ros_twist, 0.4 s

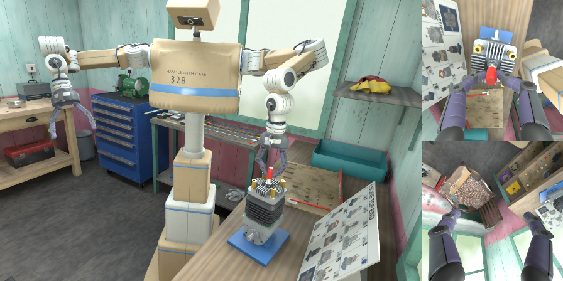R 405 -372 1212, 30 33 -89, -35 91 22, 120, tips 0 -68 146, 0 68 147. L 426 330 1132, 2 2 -100, -36 -93 -2, 13, tips 0 13 145, 0 -16 146. Base. Camera 1174 189 1519, -93 -8 -36, -11 99 6

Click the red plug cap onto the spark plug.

right_twist: {linear: {x: -0.001, y: 0.001, z: 0.001}, angular: {x: 0.00, y: 0.00, z: 0.00}}
right_gripper: {position: 0.120}
right_thumb: {thumb_x: 0.000, thumb_y: 0.000, thumb_z: 0.000}
right_index: {index_x: 0.000, index_y: 0.000, index_z: 0.000}
left_twist: {linear: {x: -0.001, y: -0.002, z: 0.003}, angular: {x: 0.00, y: 0.00, z: 0.00}}
left_gripper: {position: 0.000}
left_thumb: {thumb_x: 0.000, thumb_y: 0.019, thumb_z: 0.009}
left_index: {index_x: 0.000, index_y: -0.027, index_z: 0.013}
cmd_vel: {linear: {x: 0.000, y: 0.000}, angular: {z: 0.000}}
